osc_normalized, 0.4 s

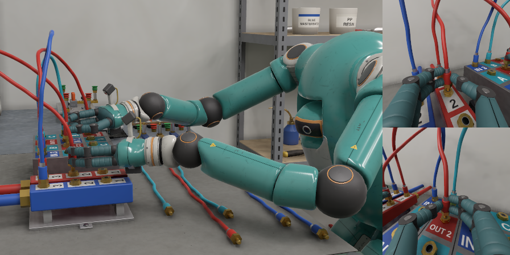R 750 8 136, 88 46 -13, 48 -87 9, 8, tips 0 -14 144, 12 12 146, -12 11 146. L 727 208 120, 97 -25 -7, -26 -96 -10, 9, tips 0 15 144, 12 -11 146, -12 -10 145. Base. Camera 661 1282 395, -15 -97 -20, -99 16 0

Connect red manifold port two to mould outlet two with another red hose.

[0.006, -0.002, -0.052, 0.000, 0.000, 0.000, 1.00, 0.000, 0.022, -0.016, 0.000, -0.018, -0.006, 0.000, -0.019, -0.006, 0.003, 0.000, -0.057, 0.000, 0.000, 0.000, 1.00, 0.000, -0.013, -0.006, 0.000, 0.012, -0.006, 0.000, 0.012, -0.006, 0.000, 0.000, 0.000]
